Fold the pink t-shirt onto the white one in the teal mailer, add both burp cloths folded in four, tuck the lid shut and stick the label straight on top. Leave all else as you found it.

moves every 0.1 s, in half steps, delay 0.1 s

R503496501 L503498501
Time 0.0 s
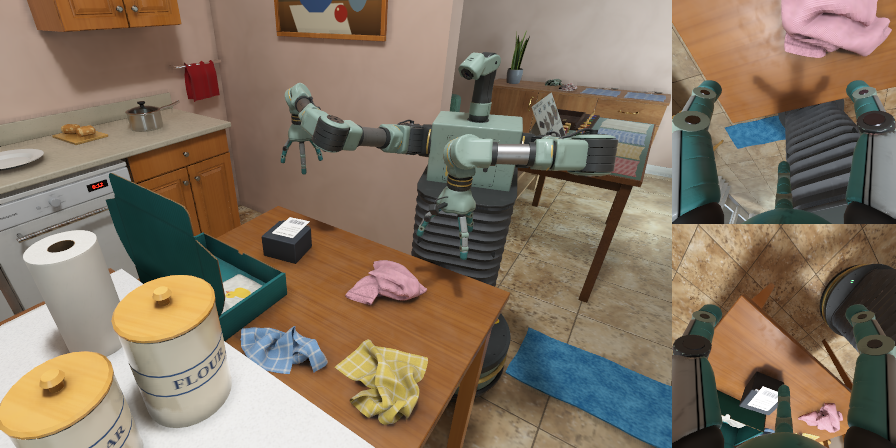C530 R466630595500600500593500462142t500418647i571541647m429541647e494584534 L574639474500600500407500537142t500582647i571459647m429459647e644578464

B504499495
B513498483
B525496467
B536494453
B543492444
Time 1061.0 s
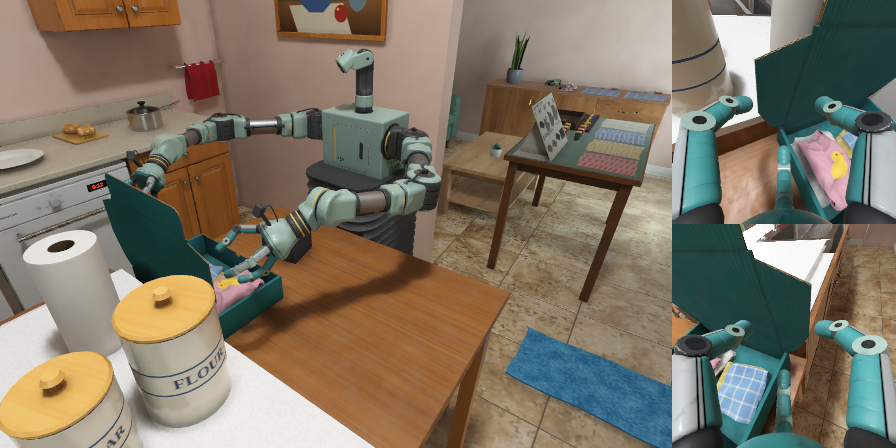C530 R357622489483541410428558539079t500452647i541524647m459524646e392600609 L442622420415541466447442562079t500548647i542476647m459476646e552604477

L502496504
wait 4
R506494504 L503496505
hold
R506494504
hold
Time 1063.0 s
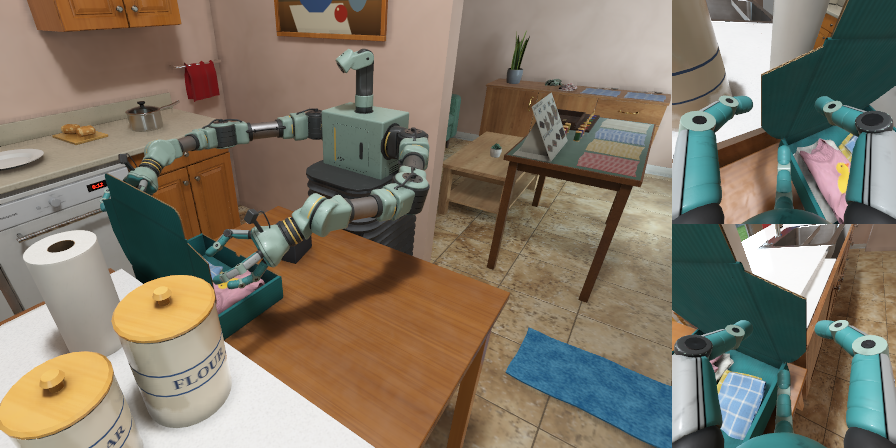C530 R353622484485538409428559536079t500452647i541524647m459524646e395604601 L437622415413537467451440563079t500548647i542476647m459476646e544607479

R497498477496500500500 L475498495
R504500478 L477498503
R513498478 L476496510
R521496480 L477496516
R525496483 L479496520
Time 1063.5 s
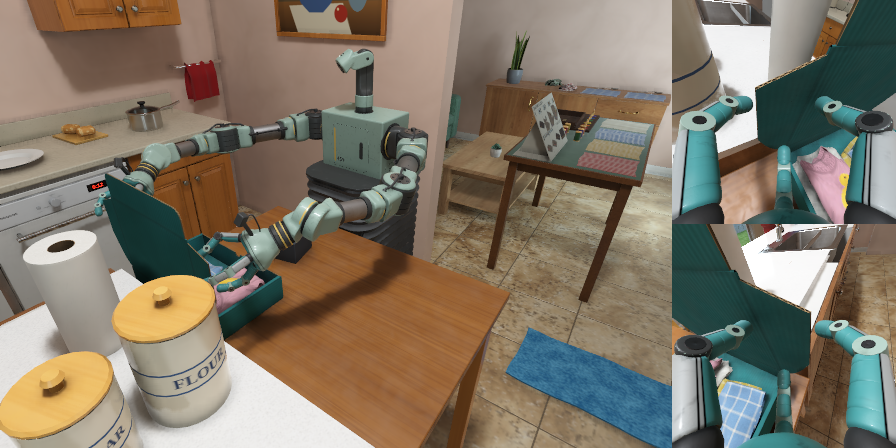C530 R353622478486536408428560535079t500452647i541524647m459524646e399606594 L432622414413536467451440564079t500548647i542476647m459476646e536608481

R525496487 L483496520
R522496491 L487496518
L491496513
hold
hold
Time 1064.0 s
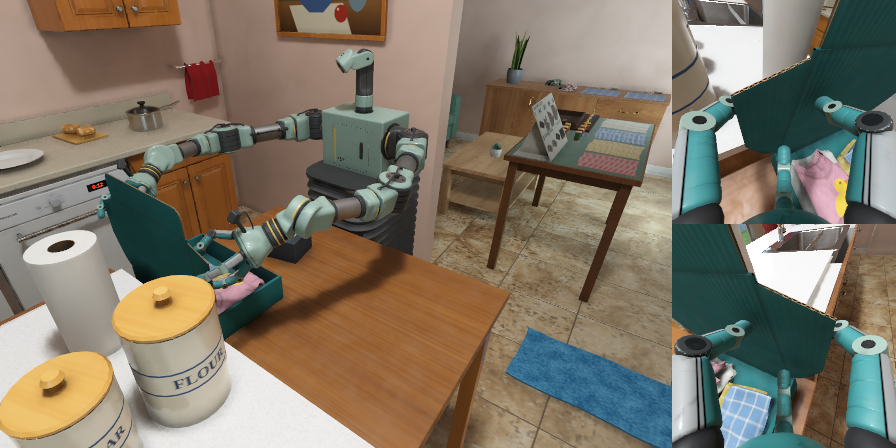C530 R356622475485536408428560535079t500452647i541524647m459524646e400605592 L428622416413536467451440564079t500548647i542476647m459476646e534607481

hold
hold
hold
L505496506
R505498506
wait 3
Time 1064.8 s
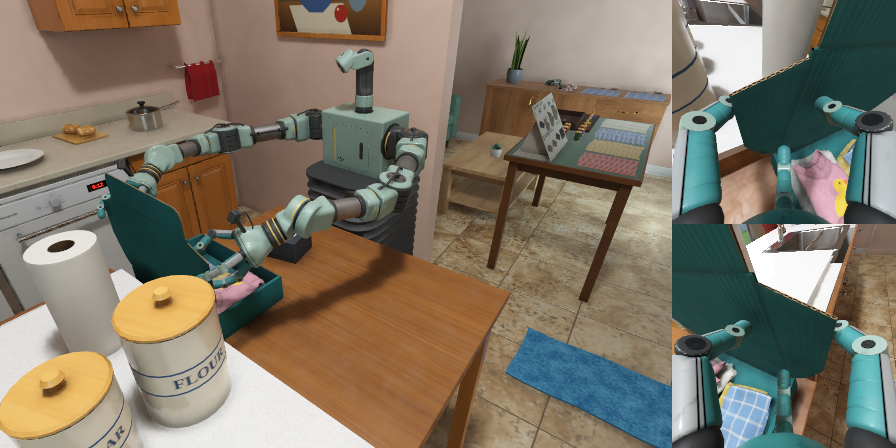C530 R356622475485536408428560535079t500452647i541524647m459524646e400605592 L428622416413536467451440564079t500548647i542476647m459476646e534607481

R507494505500502496500 L504496507505500502500
R509492504502502490500 L504492509510498502500
R511488508503504483500 L506490513518496504500
R513486509502504477500 L507486514524494504500
R515484513502506472500 L509486518527494504500
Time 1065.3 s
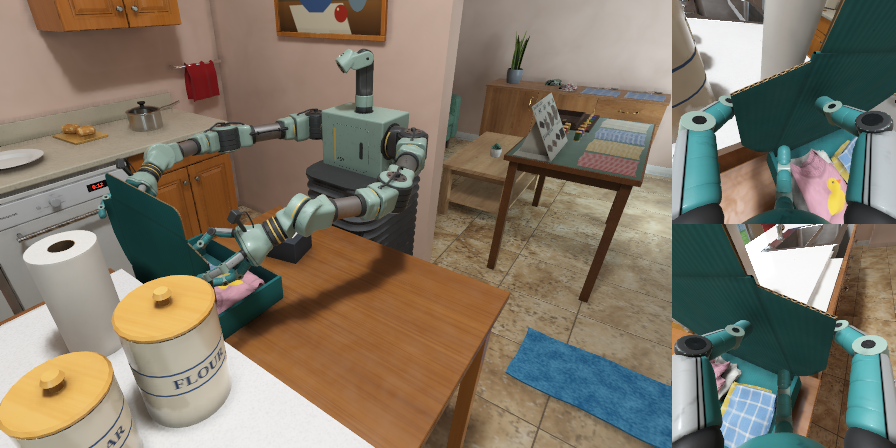C530 R357622475486538408433564536079t500452647i541524647m459524646e400604592 L428621417413537468451436559079t500548647i542476647m459476646e534607481

R518484513501506470500 L508484521529494504500
R519484515501508470500 L511484521529494504500
R520486517504508471500 L511484521529492504500
R521486519504510473500 L514486524528490502500i499500500
R521486521506512472500 L515488526527488500500
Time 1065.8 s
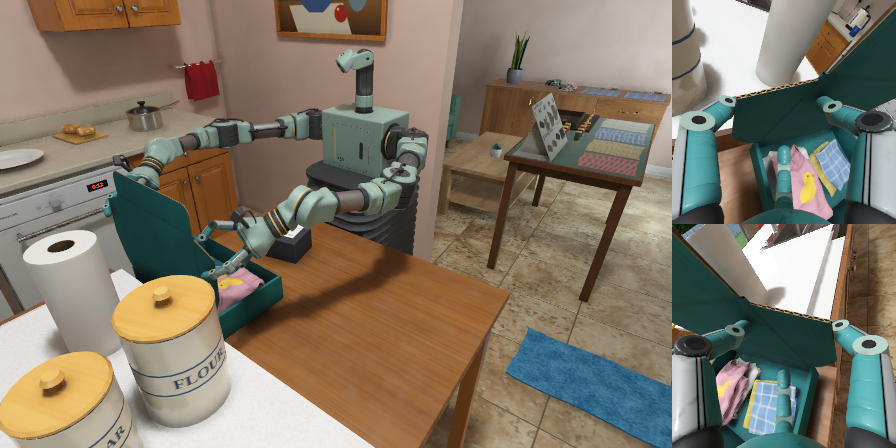C530 R360619478490541409449576540080t500452647i542524647m459524646e399601594 L430619420413541472451424542080t500548647i542476647m459476646e536604481

R524488521507512474500 L516488528527488500500
R524486521505512475500 L516488528527488500500
R521488521504514473500 L514488524527488500500
R519488515503514474500t500499500 L511488521528486502500
R515488513502514472500i498500500 L509488518527486504500t500501500i498500500
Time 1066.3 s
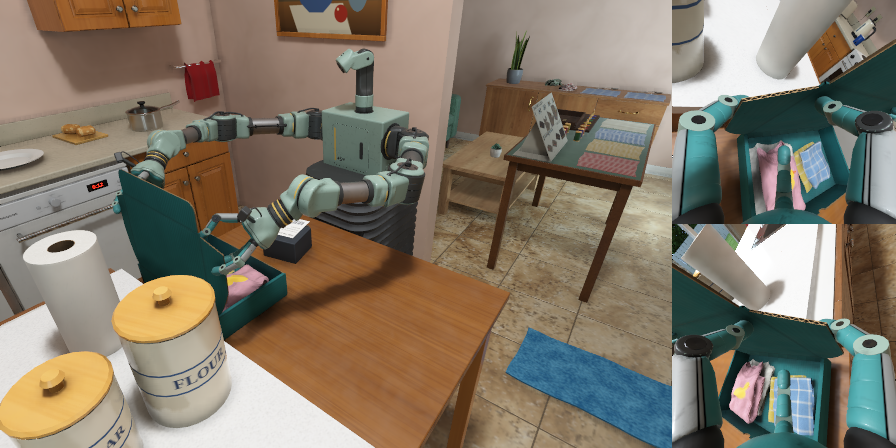C530 R364617481490546412468582547080t500453646i543524647m459524646e397596599 L433617425415546473448418523080t500547647i543476647m459476646e541600480

R513488509500514473500i497500500 L508488516528486506500
R511488508497514472500i496501500 L506488513526486507500i496499499e498488501
R511488508497516472500 L504488513527484509500
R511490508497516472500t500498501i495501500 L504490512527484509500t500502500i495498499
R513490507497516472500t500497501i494502500 L504490513527484509500i495497500
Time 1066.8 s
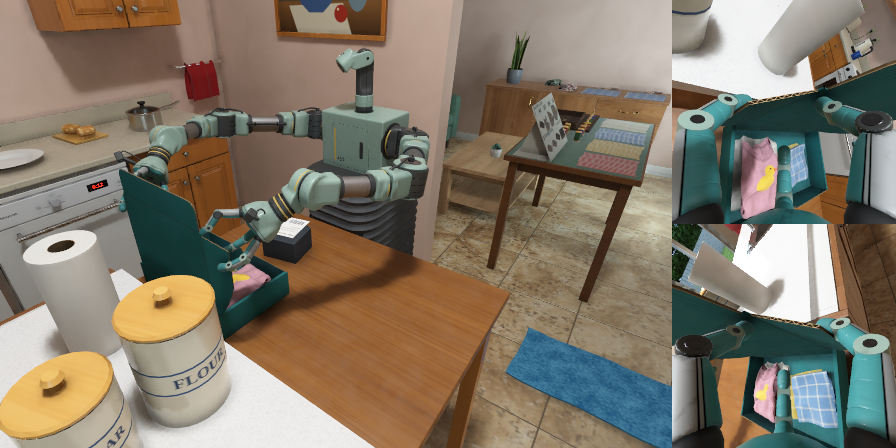C530 R366615483490547412488587548080t500453646i544523647m459524646e396593601 L433615427416547474451413502079t500547646i543478646m459476646e543597479

R513490504497516472500 L504490513527484509500
R513488504497516472500t500497500e504488496 L502490513526484507500i494497500
R511490504499514476500i494503499e506488490 L502490513523486506500i494496500
R509492504499510480500e505492493 L501492511519490506500t500503500
R508494503498506487500t500497500i493503499 Li493496500
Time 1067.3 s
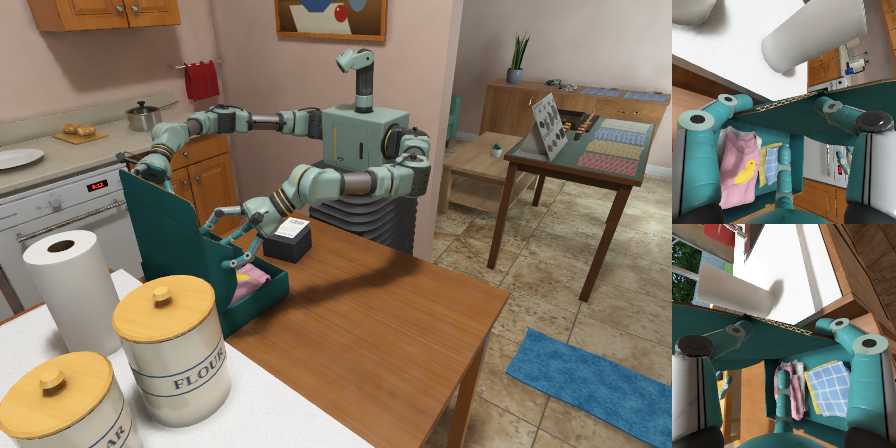C530 R367614483490548413509588547080t500453647i543523647m459524646e396591602 L434614429416547473456412482080t500547646i543477646m459476646e545595479

hold
Rt500496500 L502498504503498501500t500503501
Ri492503500 Li493496500
Lt500503501i492496500
hold
